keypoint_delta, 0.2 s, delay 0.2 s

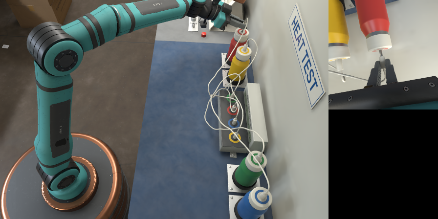R 308 694 880, 92 39 -8, 9 0 100, 12. Camera 906, -1 83 56, 100 1 0

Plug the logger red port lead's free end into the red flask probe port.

R500520500501502511498502487
